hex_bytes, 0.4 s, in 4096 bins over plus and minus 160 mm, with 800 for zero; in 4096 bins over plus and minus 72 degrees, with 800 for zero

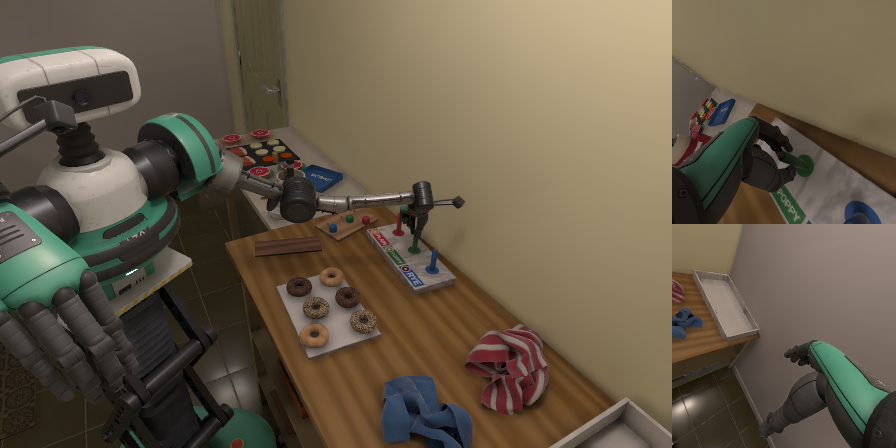R -231 304 267, 0 100 0, 85 0 -53, 96, tips 15 -12 123, 21 106 124, 4 106 125, -13 107 122, -28 104 102. L 253 749 1083, 0 100 2, -5 2 -100, 18, tips 15 -30 124, 24 -64 125, 6 -64 125, -10 -41 65, -21 -39 60. Base. Camera 841, 0 55 83, 100 0 0

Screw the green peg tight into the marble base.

800800800800800800000800800800800800800800800800800800800800800800800800800800800800DD98027C080080084180080084180080080D803800800800800800800
